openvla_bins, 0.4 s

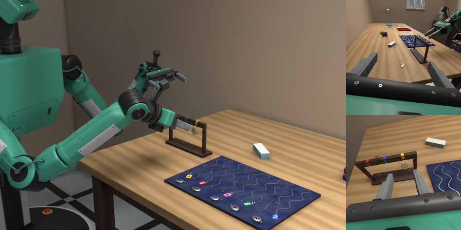R 24 31 1331, 64 29 71, 68 22 -70, 43. L -7 -128 1701, 47 34 -81, -88 29 -39, 110. Camera 1366, -1 -95 -31

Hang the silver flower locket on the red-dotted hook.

140 135 140 137 128 119 59 128 128 128 128 128 128 255
